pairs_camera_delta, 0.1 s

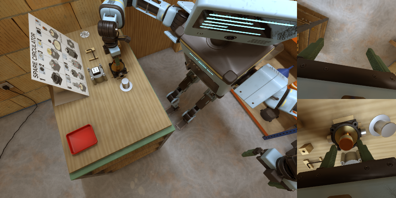R -187 -225 872, -2 42 91, 45 82 -36, 52. L 404 254 562, -3 42 91, 59 74 -32, 110. Base. Camera 838, 3 -41 -91

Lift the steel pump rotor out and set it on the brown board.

R: position x=-1 y=+8 z=+19 rotation rx=+0.2 ry=+0.0 rz=+0.0 | L: position x=+0 y=+0 z=+0 rotation rx=+0.0 ry=+0.0 rz=+0.0 | base forward=+0 left=+0 turn_left=+0.0
